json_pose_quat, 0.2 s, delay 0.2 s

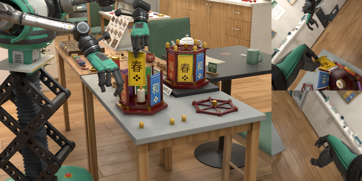R 512 -462 986, 2 -1 -100, 87 -50 2, 50, tips 15 14 124, 24 79 125, 6 80 125, -10 40 66, -22 39 59. L 541 -113 1030, 0 -7 -100, -7 100 -7, 0, tips 15 -38 124, 16 -54 126, 6 -44 64, -10 -43 56, -22 -42 52. Base. Camera 830 -1666 1398, -18 93 -32, 98 18 -3
{"right": {"position": [0.512, -0.462, 0.986], "rotation": [0.009, 0.865, 0.502, 0.004], "gripper": 0.050, "thumb": [0.015, 0.014, 0.124], "index": [0.024, 0.079, 0.125], "middle": [0.006, 0.080, 0.125], "ring": [-0.010, 0.040, 0.066], "little": [-0.022, 0.039, 0.059]}, "left": {"position": [0.541, -0.113, 1.030], "rotation": [0.001, 0.037, -0.999, 0.034], "gripper": 0.000, "thumb": [0.015, -0.038, 0.124], "index": [0.016, -0.054, 0.126], "middle": [0.006, -0.044, 0.064], "ring": [-0.010, -0.043, 0.056], "little": [-0.022, -0.042, 0.052]}, "base": [0.000, 0.000, 0.000]}

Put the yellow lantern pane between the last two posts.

{"right": {"gripper": 0.051, "thumb": [0.015, 0.013, 0.124], "little": [-0.021, 0.039, 0.059]}, "left": {"position": [0.541, -0.113, 0.958], "rotation": [0.000, 0.036, -0.999, 0.035], "thumb": [0.016, -0.044, 0.122], "index": [0.017, -0.047, 0.123], "middle": [0.006, -0.044, 0.063], "ring": [-0.010, -0.042, 0.057], "little": [-0.021, -0.041, 0.052]}}
